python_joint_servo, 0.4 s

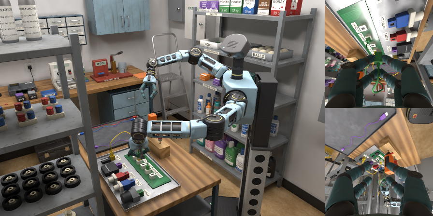R joints 122 25 -126 68 -22 63 21, 581 -59 284, 4 60 -80, -100 0 -5, 33, tips 19 -25 131, 19 25 131, -19 24 131, -19 -24 131. L joints 95 70 -94 64 -56 82 16, 538 426 193, 20 -52 -83, 92 39 -3, 10, tips 18 12 129, 19 -14 130, -19 -5 130, -19 4 130. Torso joints 736. Base. Camera 255 1459 884, 14 -90 -40, -99 -14 -2
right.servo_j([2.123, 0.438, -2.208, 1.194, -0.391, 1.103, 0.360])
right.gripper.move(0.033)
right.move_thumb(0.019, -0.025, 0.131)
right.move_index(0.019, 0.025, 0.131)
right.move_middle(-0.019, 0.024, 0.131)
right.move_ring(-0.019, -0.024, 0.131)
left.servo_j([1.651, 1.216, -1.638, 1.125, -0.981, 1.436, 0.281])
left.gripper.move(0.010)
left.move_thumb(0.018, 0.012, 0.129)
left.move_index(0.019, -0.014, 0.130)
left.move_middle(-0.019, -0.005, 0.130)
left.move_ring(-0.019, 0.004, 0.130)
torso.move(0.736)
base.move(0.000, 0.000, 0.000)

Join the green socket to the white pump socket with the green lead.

right.servo_j([2.122, 0.438, -2.208, 1.192, -0.391, 1.104, 0.359])
right.move_index(0.019, 0.024, 0.131)
left.servo_j([1.584, 1.301, -1.626, 0.969, -0.963, 1.405, 0.234])
left.gripper.move(0.000)
left.move_thumb(0.018, -0.018, 0.110)
left.move_index(0.018, 0.031, 0.093)
left.move_middle(-0.019, 0.035, 0.091)
left.move_ring(-0.019, -0.036, 0.091)
base.move(0.000, 0.000, -0.001)
